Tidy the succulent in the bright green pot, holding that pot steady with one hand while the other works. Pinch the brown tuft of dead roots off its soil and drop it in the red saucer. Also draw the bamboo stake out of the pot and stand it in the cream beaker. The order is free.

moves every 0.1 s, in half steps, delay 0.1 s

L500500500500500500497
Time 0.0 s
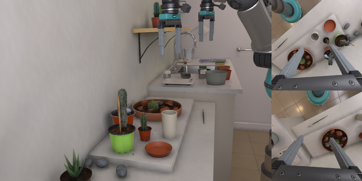C512 R591510573500600499425500434080e657465570 L533517488500600500425500434080e580469441

L493506496503496499500
L485516487506492499492
L472532474510484500500
L460544463513476499491
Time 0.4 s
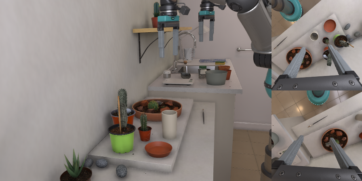C512 R591510573500600499425500434080e657465570 L531520486500600503428502431069e579471440

L449556454517470500500
L441562448520464499490
L441566445521464497500e490554464
L441566445521464497490e493548471
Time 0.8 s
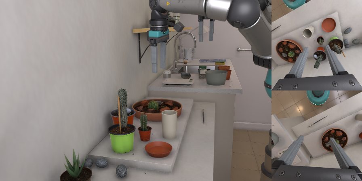C512 R591510572500600499425500434080e657465570 L518534475499598519450516415050e576485430

L439566444520462499500
L439566444520462499490
L438568446520464499500
L439566447520464499491
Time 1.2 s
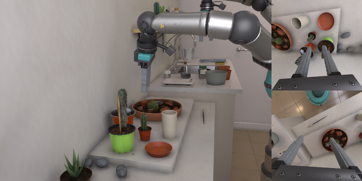C512 R591510572500600499425500434080e657464570 L504549463494594533475531408031e574496425

L440568450520464499500
L438572456517466500500
L445578475513476499500
L451580498507486500500
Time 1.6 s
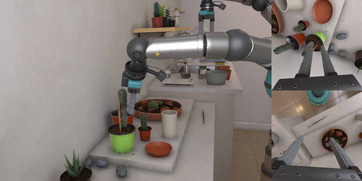C512 R591510572500600499425500434080e657464570 L492565454486589543497544410023e568509427

L462570513502492501500
L475552515
L487528508500500500500
L495510504
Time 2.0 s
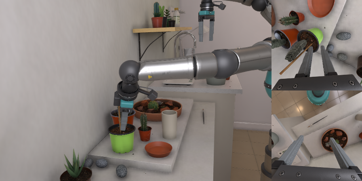C512 R591510573500600499425500434080e657464570 L486577457485588544500545411023e563521433

hold
hold
hold
hold
L497516505
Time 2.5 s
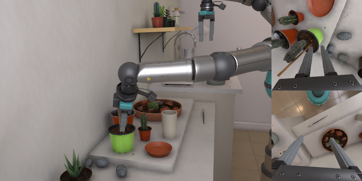C512 R591510573500600499425500434080e657464570 L486577457484588544500545411023e563521433

L490532510
L488542514500502500500
L490542515
L495536514
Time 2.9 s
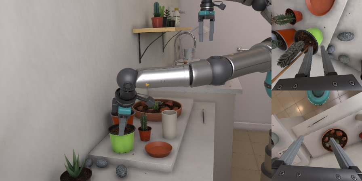C512 R591510573500600499425500434080e657464570 L484583459485588544500545411023e561525437

L499526512
L499514504
L499504502
hold
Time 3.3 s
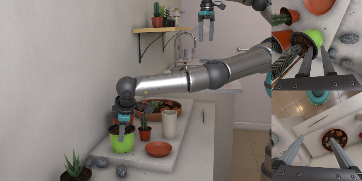C512 R591510573500600499425500434080e657464570 L483588461485588544499545411023e560528439

L500500500500500500496
hold
L500500500500500500496
L500500500500500500496
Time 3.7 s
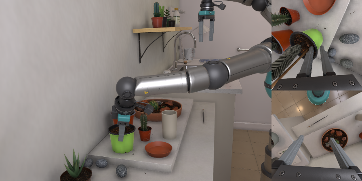C512 R591510573500600499425500434080e657464570 L483588461485588544499545411019e560529439

hold
L500500500500500500496
hold
L500500500500500500497
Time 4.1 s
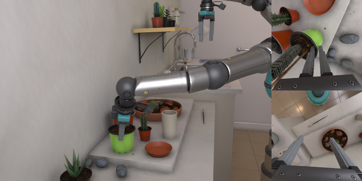C512 R591510573500600499425500434080e657464570 L483588461485588544499545411011e560529439

hold
L501500498500500500497
hold
hold
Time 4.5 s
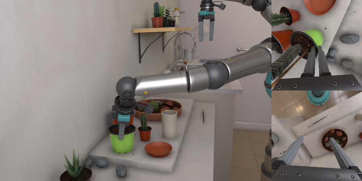C512 R591510573500600499425500434080e657464570 L483588461485588545500545411007e560528439

hold
hold
R496510495497508498497 L504486498499504502500
R491524489492516494492 L509472494499506502500
R484540482488526492500 L525458488501510503500
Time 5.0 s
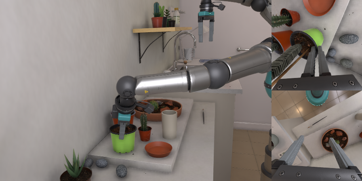C512 R590512571502600496421499439072e655466570 L484586460485589544498544410007e561527437

R480552477484534492491 L547454484502518501500
R479558474481540489500 L561464481502522501500
R478558473481540489500 L565482479502522501500
R476562471479542488492 L572496472500522500500
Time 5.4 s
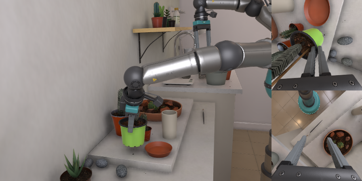C512 R585524566507598482407500463063e648473572 L497580456492589546484544412007e567509428

R472570466477548487500e470540509 L587496465500526500500e544446467
R469578464474554485491e470544511 L600496466501530498500e554460459
R468582461474556485500e474548516 L608498479501534498500e560472454
R465582462473556486491e481550521 L609500499501534498500e564484456
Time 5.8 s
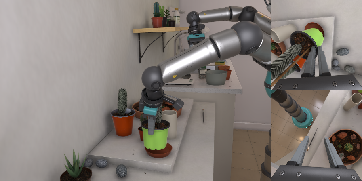C512 R579538559508593463400507496046e643480574 L515580450500589546468544416007e575500422

R465584462471558485500e485550522 L607500520501534498500e560490461
R467584463472558484492e490554525 L601498537501532498500
R467580463474556485500 L594498550501530498500
R470576465476554486495 L591498562501532498500
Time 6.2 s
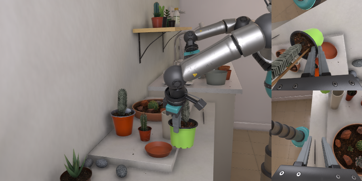C512 R572557550498582443409522535030e639491578 L537580455512589545448544426007e588496414

R474566470479546488500 L579496573501532498500
R478552475484536492500 L565498583501530498500
R484536484489526495500 L547498595501530498500
R491522492492516497500 L531498603501528498500
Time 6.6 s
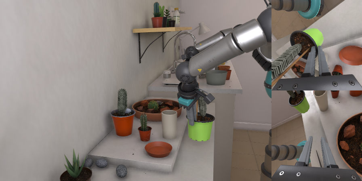C512 R566570544486574434427537558025e638501582 L554580472522589540432543440007e591492414

R498510496 L522498607501528498500
R498502499498502499497 L516498608502528497500
R500498500500500500500 L515498607502526497500
L513500606501524498500
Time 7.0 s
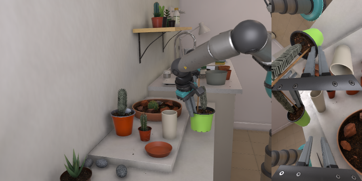C512 R566572543483572433431539560022e638503583 L559580498531589534420544458007e573504423

R500500500 L511512597503522499500
L510528582504518498500
L509546554502512497500
L506554531501508498500
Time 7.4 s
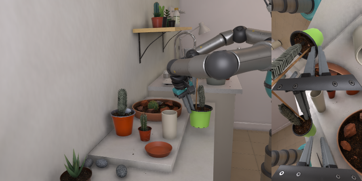C512 R565572543483573433430539560022e638503583 L561585514536589530416544469007e563520432

L504548515
L502536508503502499500
L499524504
L500516500
